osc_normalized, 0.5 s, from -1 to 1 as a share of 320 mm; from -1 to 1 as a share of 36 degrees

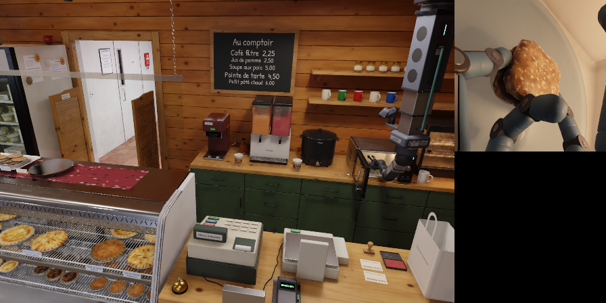R 685 -256 980, 85 -28 -45, -31 -95 0, 56, tips 0 -35 145, 86 0 147, -1 38 148, 21 0 94. Base. Camera -1724 1421 2126, 92 -11 -37, -12 -99 1

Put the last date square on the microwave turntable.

[0.011, -0.005, -0.014, 0.000, 0.000, 0.000, 0.44, 0.000, -0.015, 0.012, 0.000, 0.000, 0.000, 0.000, 0.000, 0.000, -0.001, 0.000, 0.004, 0.000, 0.000, 0.000]
